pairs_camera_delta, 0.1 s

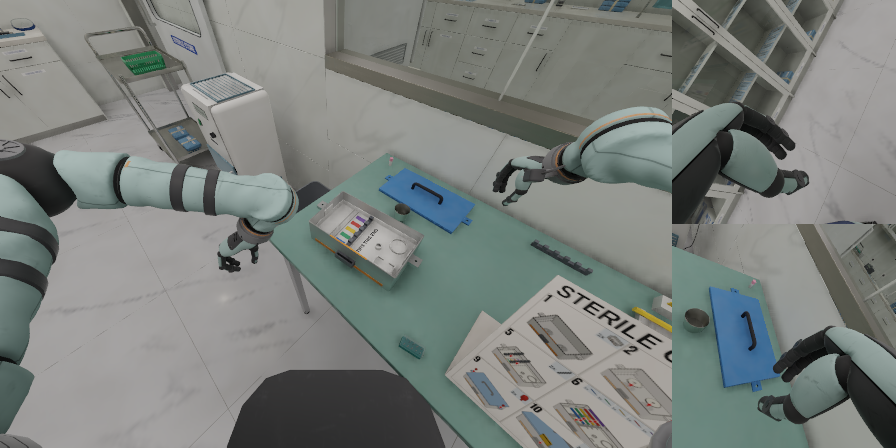R 360 -64 483, -1 63 78, 8 -78 62, 27, tips 13 19 105, 18 59 106, 4 59 106. L -204 86 504, 0 62 78, 94 -26 21, 24, tips 12 -21 105, 18 -57 105, 4 -57 105. Base. Head 0 44. Camera 582, 0 -62 -78

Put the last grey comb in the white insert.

R: position x=+48 y=+18 z=+18 rotation rx=-0.1 ry=+4.7 rz=+5.2 grip=+1 thumb thumb_x=+0 thumb_y=+0 thumb_z=+0 index index_x=+0 index_y=+0 index_z=+0 middle middle_x=+0 middle_y=+0 middle_z=+0 | L: position x=+0 y=+0 z=+0 grip=-1 thumb thumb_x=+0 thumb_y=+0 thumb_z=+0 index index_x=+0 index_y=+0 index_z=+0 middle middle_x=+0 middle_y=+0 middle_z=+0 | base forward=+0 left=+0 turn_left=+0.0
